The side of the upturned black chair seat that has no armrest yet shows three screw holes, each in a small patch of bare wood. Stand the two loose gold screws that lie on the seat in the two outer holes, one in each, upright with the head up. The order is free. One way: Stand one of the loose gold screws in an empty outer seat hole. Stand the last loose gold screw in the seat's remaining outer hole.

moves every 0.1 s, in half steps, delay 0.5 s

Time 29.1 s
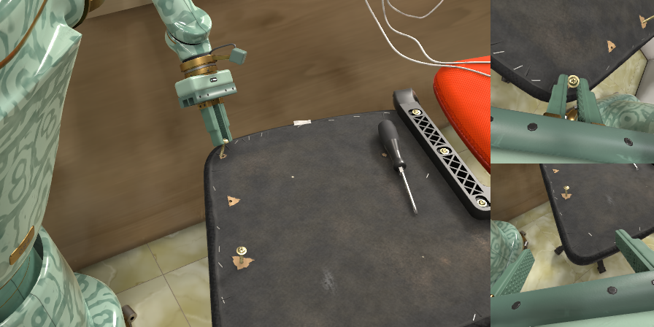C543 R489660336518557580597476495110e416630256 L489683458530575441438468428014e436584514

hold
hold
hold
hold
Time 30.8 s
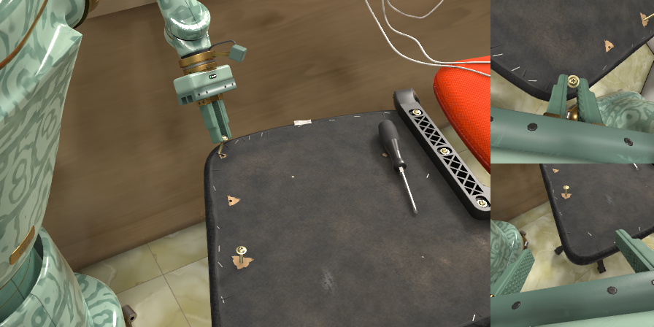C543 R489660336518557580597476495110e416630256 L489681457527578444438470428014e441578514

hold
L500502502498498498500
L502506504496498496500
L501508506497498494500
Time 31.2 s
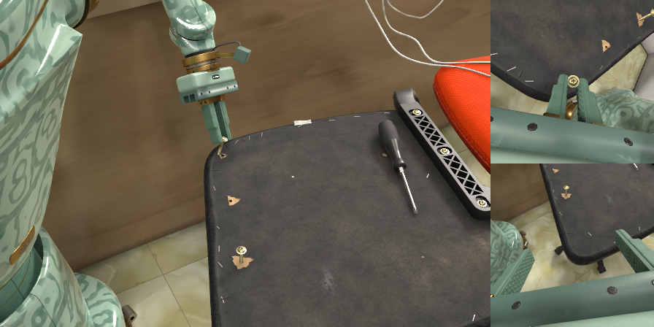C543 R489660336518557580597476495110e416630256 L489681457524578442438467429014e442579514

L499510506497498494500
L500508502498498496500
L500508500
L498508500
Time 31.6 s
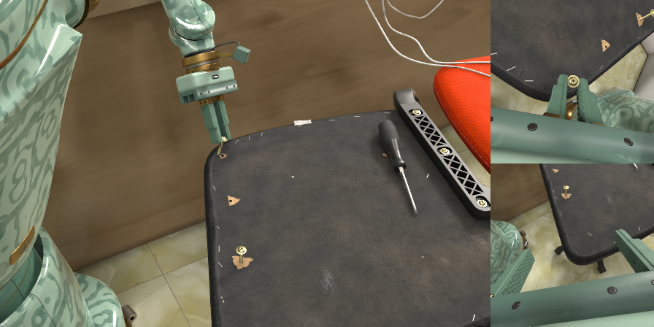C543 R489660336518557580597476495110e416630256 L489681457525578442438467429014e441579514

L498506502
L500500500
hold
hold
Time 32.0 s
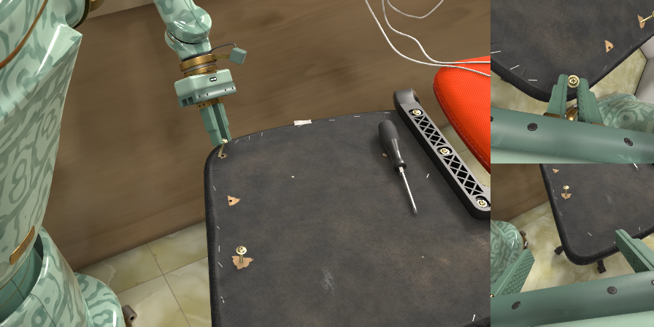C543 R489660336518557580597476495110e416630256 L489683458529575441438468429014e437583514

hold
hold
hold
L498500502
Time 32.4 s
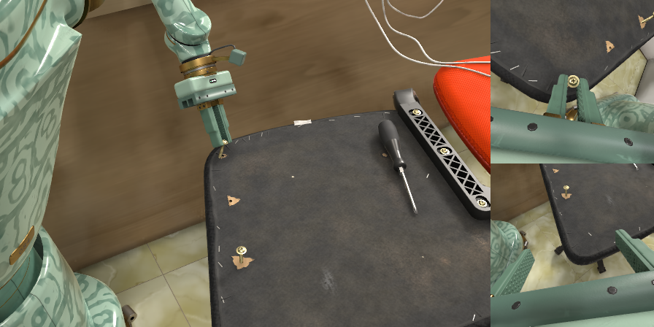C543 R489660336518557580597476495110e416630256 L489683458529575440438467429014e437584514

hold
hold
hold
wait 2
L502498502
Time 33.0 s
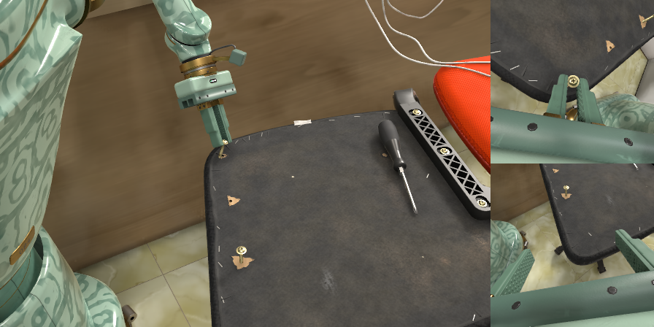C543 R489660336518557580597476495110e416630256 L489683458529575441438468429014e437584514

L506498505
L506500505
L504502504
L504502504
L504502504500500498500
L502502502505500494500
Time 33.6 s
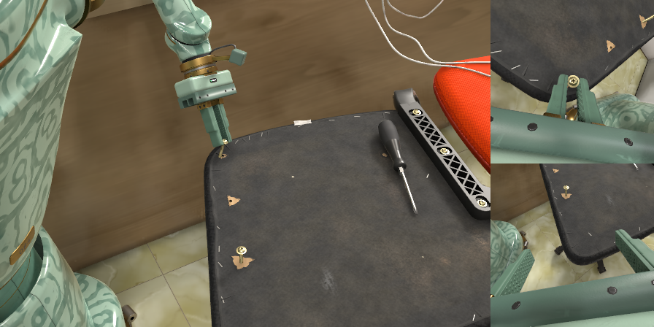C543 R489660336518557580597476495110e416630256 L489683458529575441438468429014e437583514

L500500502509498491500
L498500500515498487500
L496498498517500485500
L494500495519502484500
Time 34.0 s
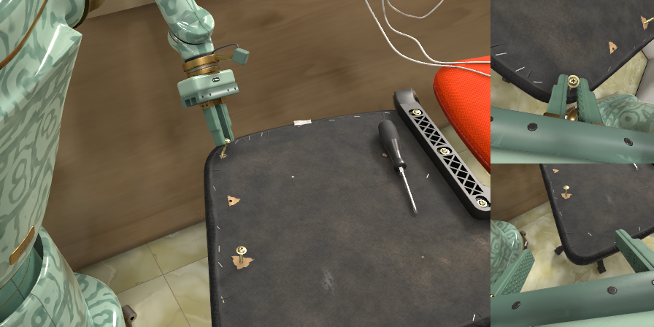C543 R489660336518557580597476495110e416630256 L490684459529575441438468429014e437584514

L495500494517502483500
L495500494517500485500
L495500494515500487500
L495502494513500489500
